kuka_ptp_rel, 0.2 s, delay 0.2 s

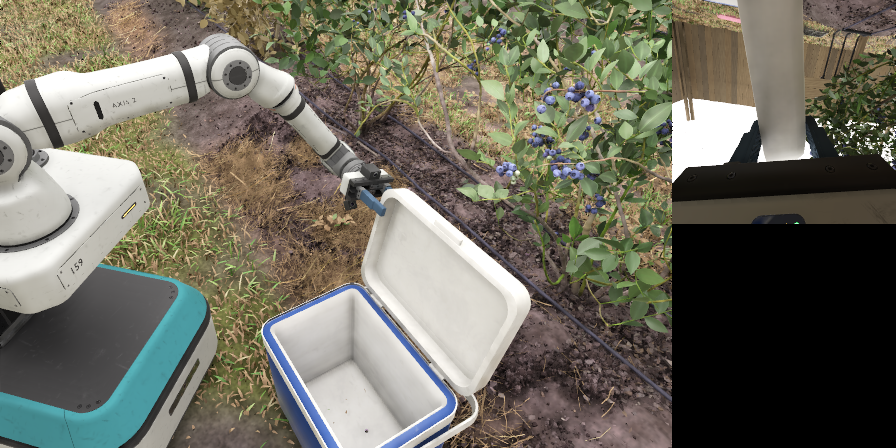R joints -47 81 64 -88 91 -48, 657 313 485, 71 -71 0, 69 69 -23, 50. Torso joints 171. Camera 741 -484 1119, -19 74 -65, 97 25 0

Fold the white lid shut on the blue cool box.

PTP_REL {A1 -0.03, A2 -3.80, A3 8.83, A4 -0.01, A5 -0.15, A6 13.14}
GRIP(47.0)
